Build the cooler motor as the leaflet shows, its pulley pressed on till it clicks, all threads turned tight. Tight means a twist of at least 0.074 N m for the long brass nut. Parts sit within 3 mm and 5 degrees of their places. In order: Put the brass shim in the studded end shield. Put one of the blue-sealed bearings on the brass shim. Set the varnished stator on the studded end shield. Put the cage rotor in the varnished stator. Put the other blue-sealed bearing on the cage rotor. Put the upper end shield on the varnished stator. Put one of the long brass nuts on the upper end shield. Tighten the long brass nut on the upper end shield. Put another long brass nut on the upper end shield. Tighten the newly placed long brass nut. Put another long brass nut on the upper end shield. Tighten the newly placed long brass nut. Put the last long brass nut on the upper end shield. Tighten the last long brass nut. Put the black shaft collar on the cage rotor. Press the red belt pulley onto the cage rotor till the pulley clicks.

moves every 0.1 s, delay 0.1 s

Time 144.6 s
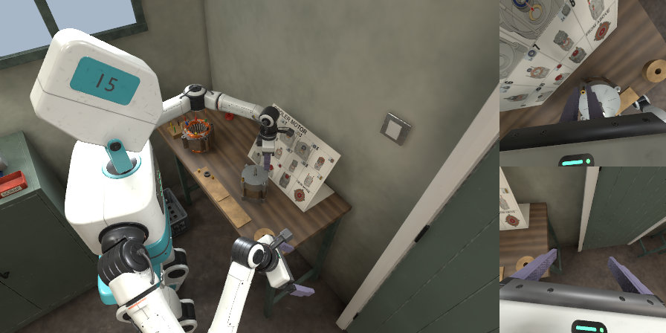C547 R536716347558579519532500405128e470701276 L517740474500600500509500400018e446669500

L500500500500445500500
L500500500500445501500
L500500500499444501500
L500500499499444500500e501498500
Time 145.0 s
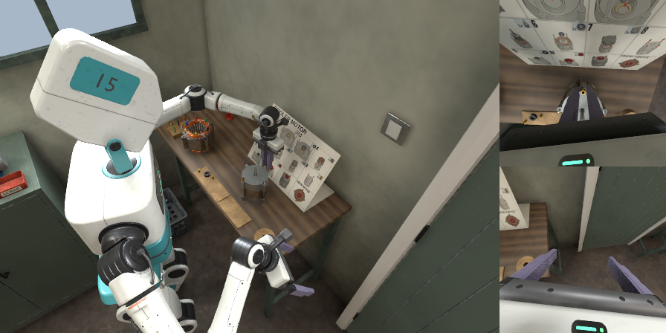C547 R536716347558579519532500405128e470701276 L517740474500600500580500440018e447670500

L500500500500444500500
L500500500500445500500
L500500500500447500500
L500500500500456501500
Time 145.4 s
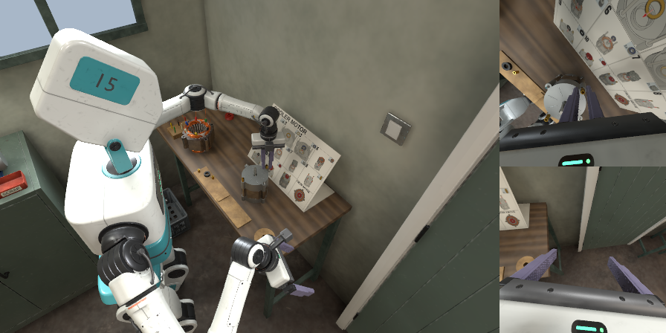C547 R536716347558579519532500405128e470701276 L517740474501600499598499518018e446670501

L500500500500468501500
L500500500500483500500
L500500500500494500500
hold
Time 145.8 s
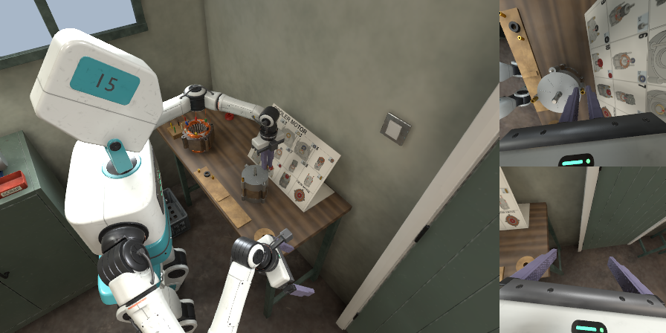C547 R536716347558579519532500405128e470701276 L517740474500600500583500555018e446670500

L500500500500501500482
L499500500500501500500
hold
L500500500
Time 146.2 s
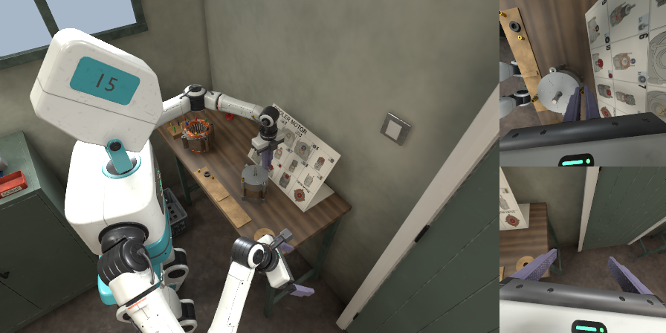C547 R536716347558579519532500405128e470701276 L517740474500600500583500555009e446670501

L500500500500504500500
L500500500500523500500
L500500500500544500500
L500500500500553500500
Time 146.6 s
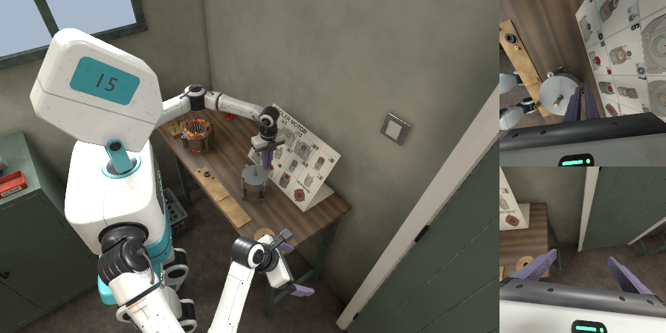C547 R536716347558579519532500405128e470701276 L517740474500600499591500542009e446670500

L500500500500555499500
L500500500500556499500
L500500500500556499500
L500500500500556500500
